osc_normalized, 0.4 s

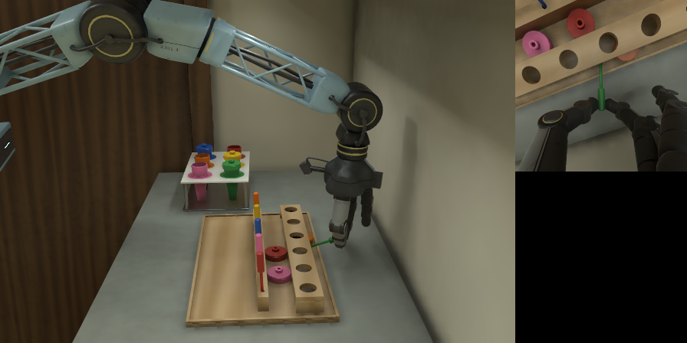R 896 -270 66, -5 6 -100, 58 82 2, 7, tips 0 -16 175, 30 95 176, 0 14 178, -30 95 176. Camera 508 -1234 570, 20 92 -33, 98 -22 -2

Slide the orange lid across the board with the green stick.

[0.139, 0.144, 0.093, -0.112, -0.190, 0.018, 1.00, 0.000, 0.000, 0.000, 0.000, 0.000, 0.000, 0.000, 0.000, 0.000, 0.000, 0.000, 0.000]
